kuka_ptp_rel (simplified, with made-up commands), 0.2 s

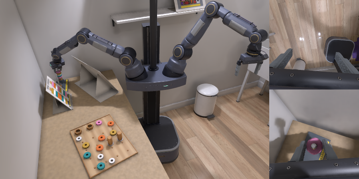R joints 108 44 1 56 -20 38 -130, -195 -820 946, -40 -30 -87, -61 79 0, 43. L joints 31 13 -2 83 -17 73 -29, 387 497 1120, 0 0 -100, 0 -100 0, 110. Torso joints 588. Base. Camera 1331 -228 1730, -82 4 -57, 8 100 -5

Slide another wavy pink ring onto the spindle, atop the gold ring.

R: PTP_REL {A1 0.02, A2 0.11, A3 -0.01, A4 -0.03, A5 -0.01, A6 -0.08, A7 0.01}
R: GRIP(55.6)
